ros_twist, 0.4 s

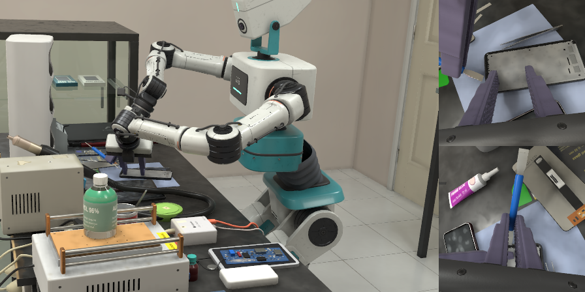R 543 18 50, 53 18 -83, -38 -83 -42, 9. L 475 60 25, -16 -66 -73, -97 24 0, 42. Base. Camera 663 1940 646, -23 -94 -27, -97 22 5

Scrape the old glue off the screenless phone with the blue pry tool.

right_twist: {linear: {x: 0.005, y: 0.044, z: -0.021}, angular: {x: 0.00, y: 0.00, z: 0.00}}
right_gripper: {position: 0.000}
left_twist: {linear: {x: 0.000, y: 0.000, z: 0.000}, angular: {x: 0.00, y: 0.00, z: 0.00}}
left_gripper: {position: 0.042}
cmd_vel: {linear: {x: 0.000, y: 0.000}, angular: {z: 0.000}}
